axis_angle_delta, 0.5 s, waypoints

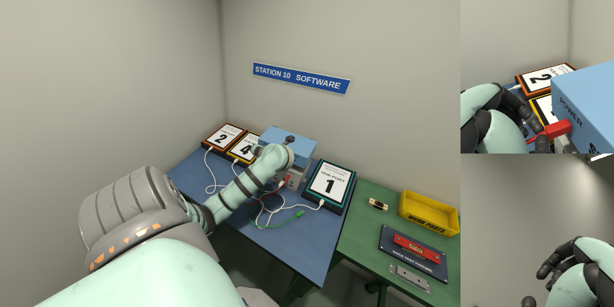R 473 -218 258, 77 34 -53, 61 -63 48, 14, tips 14 21 91, 14 58 91, 5 36 63. L 456 446 166, 58 21 -79, 34 -94 0, 0, tips 14 -30 91, 16 -45 92, 6 -36 62. Base. Head 55 42. Camera 60 69 672, 40 62 -68, 82 -57 -4

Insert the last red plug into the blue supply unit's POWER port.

right position: 0.0 0.0 0.0; rotation: -0.77 0.64 0.00 0.1; gripper: 1.4; thumb: 0.0 0.0 0.0; middle: 0.0 0.0 0.0
left position: 0.7 0.2 0.1; rotation: 0.46 -0.37 -0.81 0.1; thumb: 0.2 -1.5 -1.0; index: 0.3 1.5 -1.0; middle: 0.0 0.0 -0.4
base: 0.0 0.0 0.0
head: -0.1 0.0
